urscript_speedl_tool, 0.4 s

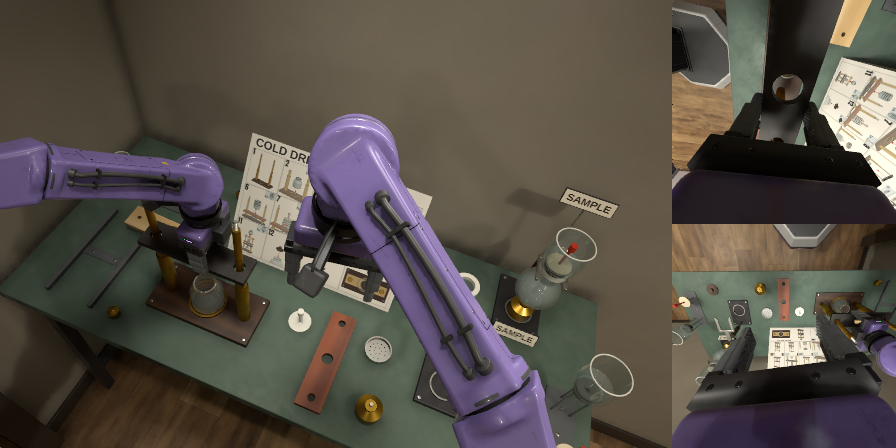R 51 525 311, 0 100 0, -98 0 19, 86. L -157 801 515, 0 100 0, 36 0 93, 57. Base. Camera 1729, 8 79 60, 99 -11 0

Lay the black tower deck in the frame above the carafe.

speedl(in_tool([0.000, 0.000, 0.000, 0.00, 0.00, 0.00]), a=5) # right
rq_move(23) # right
speedl(in_tool([0.002, 0.002, 0.021, -0.01, 0.01, 0.00]), a=5) # left
rq_move(130) # left
set_base([0.000, 0.000, 0.000])
